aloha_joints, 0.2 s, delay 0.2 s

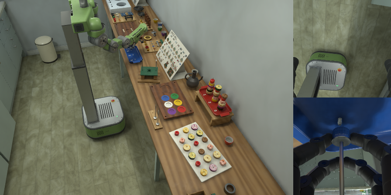R joints -38 44 19 35 100 -158 -138, 405 206 904, -55 14 -82, -27 -96 1, 18, tips 18 -17 146, 18 17 146, -18 6 142, -18 -6 142. L joints 89 27 52 29 128 137 -135, 95 750 933, 0 0 -100, 100 10 0, 126, tips 18 74 147, 18 -74 147, -18 -74 147, -18 74 147. Torso joints 691. Base. Camera 4 -1731 2141, 20 67 -71, 96 -29 0
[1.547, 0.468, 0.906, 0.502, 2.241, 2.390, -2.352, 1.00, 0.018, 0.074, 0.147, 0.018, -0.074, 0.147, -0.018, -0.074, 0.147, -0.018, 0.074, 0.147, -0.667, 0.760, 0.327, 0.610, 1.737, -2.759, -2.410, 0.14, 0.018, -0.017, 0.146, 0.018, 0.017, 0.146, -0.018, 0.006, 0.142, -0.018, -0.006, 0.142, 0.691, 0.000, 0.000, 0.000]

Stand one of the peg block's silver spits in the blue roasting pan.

[1.547, 0.468, 0.906, 0.501, 2.241, 2.390, -2.352, 1.00, 0.018, 0.074, 0.147, 0.018, -0.074, 0.147, -0.018, -0.074, 0.147, -0.018, 0.074, 0.147, -0.663, 0.784, 0.228, 0.663, 1.670, -2.683, -2.497, 0.02, 0.018, -0.007, 0.142, 0.018, 0.001, 0.139, -0.018, 0.002, 0.140, -0.018, -0.002, 0.141, 0.691, 0.000, 0.000, 0.000]
